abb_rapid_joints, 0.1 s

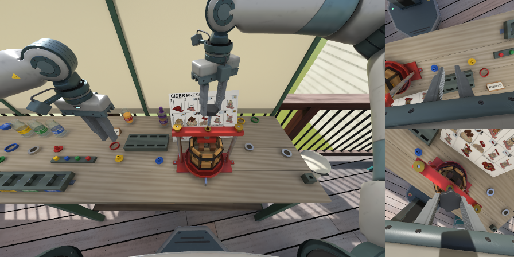R joints 116 27 -93 111 115 -91 -125, 498 -70 382, -1 -1 -100, 47 -88 0, 51. L joints 99 61 -79 131 -75 101 -114, 443 298 305, 0 0 -100, 11 99 0, 26. Torso joints 738. Base. Head -1 46. Camera 137 1 664, 69 -1 -72, -2 -100 0
T_ROB_R: MoveAbsJ [116.2,26.6,-92.6,110.9,115.1,-90.6,-124.5], vmax, fine, tool0;
T_ROB_R: g_MoveTo 50.8;
T_ROB_L: MoveAbsJ [98.6,60.9,-79.4,130.8,-75.3,100.8,-114.5], vmax, fine, tool0;
T_ROB_L: g_MoveTo 26.3;
Set_torso [738.0];
Set_base [0.0,0.0,0.0];
Set_head [-1.1,46.0];

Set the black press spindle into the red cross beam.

T_ROB_R: MoveAbsJ [115.1,26.3,-93.0,111.1,113.7,-89.6,-124.4], vmax, fine, tool0;
T_ROB_R: g_MoveTo 40.8;
T_ROB_L: MoveAbsJ [98.7,60.9,-79.4,130.8,-75.2,100.7,-114.4], vmax, fine, tool0;
Set_base [0.0,-0.1,0.0];
